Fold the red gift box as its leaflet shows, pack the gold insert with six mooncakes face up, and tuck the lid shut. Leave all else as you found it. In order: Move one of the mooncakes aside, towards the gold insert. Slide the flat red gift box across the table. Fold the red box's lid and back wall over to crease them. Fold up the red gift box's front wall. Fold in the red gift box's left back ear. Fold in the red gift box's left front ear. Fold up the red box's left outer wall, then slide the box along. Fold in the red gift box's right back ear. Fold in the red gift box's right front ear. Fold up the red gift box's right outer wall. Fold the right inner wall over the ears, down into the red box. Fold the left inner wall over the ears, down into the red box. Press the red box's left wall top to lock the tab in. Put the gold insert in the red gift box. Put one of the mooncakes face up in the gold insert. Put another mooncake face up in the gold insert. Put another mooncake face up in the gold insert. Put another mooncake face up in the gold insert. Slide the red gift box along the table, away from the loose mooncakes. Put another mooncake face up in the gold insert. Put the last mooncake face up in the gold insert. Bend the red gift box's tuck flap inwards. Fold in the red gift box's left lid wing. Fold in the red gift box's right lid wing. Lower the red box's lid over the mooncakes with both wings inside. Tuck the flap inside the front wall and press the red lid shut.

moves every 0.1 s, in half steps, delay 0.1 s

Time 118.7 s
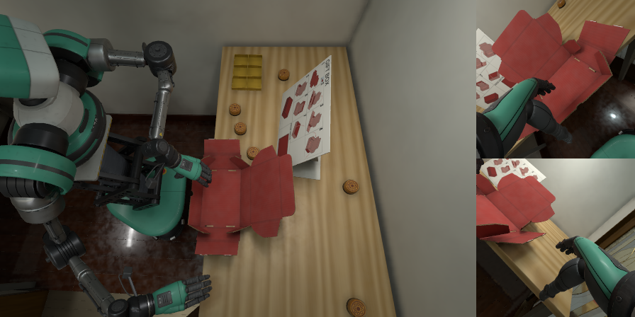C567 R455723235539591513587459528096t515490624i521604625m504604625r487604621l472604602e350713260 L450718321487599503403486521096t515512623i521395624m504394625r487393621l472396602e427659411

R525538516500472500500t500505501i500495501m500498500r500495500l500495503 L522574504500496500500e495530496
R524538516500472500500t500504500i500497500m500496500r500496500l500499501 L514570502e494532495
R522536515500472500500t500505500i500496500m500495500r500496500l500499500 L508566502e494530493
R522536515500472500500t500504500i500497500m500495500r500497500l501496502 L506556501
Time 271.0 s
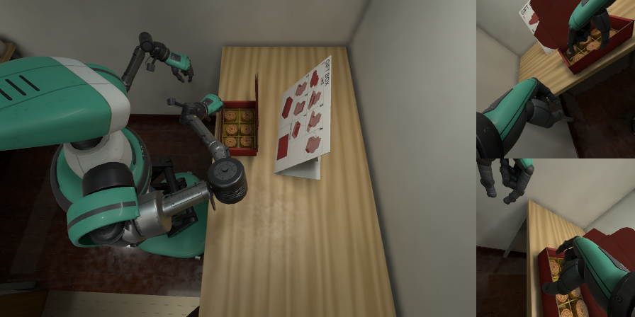C567 R465720400511598518551479583049t515503624i515590626m507544574r490541566l479539559e486652298 L434714438500600500400500500004t515467624i516439626m507456574r490460566l478461559e356716404

L498500504 B470541428
B470542426
B470542426
B471542428
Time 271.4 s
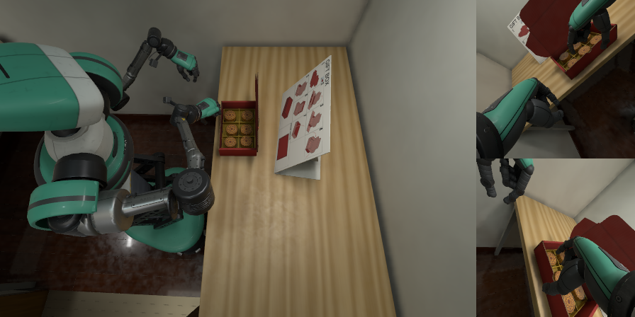C567 R463720395514598515566479572049t515503624i515590626m507544574r490541566l479539559e464652291 L440714438500600500402500519004t515467624i516439626m507456574r490460566l478461559e357716420

B471540431
B474536436
B476532443
B480527451
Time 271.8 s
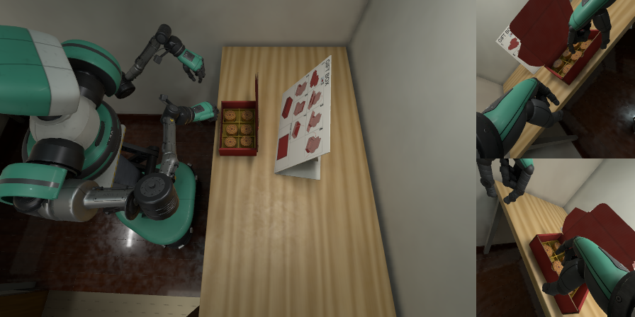C567 R460720391517598512579479558049t515503624i515590626m507544574r490541566l479539559e441652289 L446714438500600500407500538004t515467624i516439626m507456574r490460566l478461559e361716436

B483522460
B487517470
B491511481
hold
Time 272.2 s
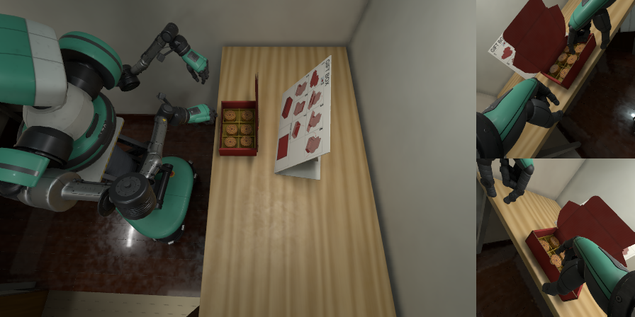C567 R458720389518598510585479548049t515503624i515590626m507544574r490541566l479539559e427652289 L450714437500600500412500548004t515467624i516439626m507456574r490460566l478461559e365716445

hold
hold
hold
hold
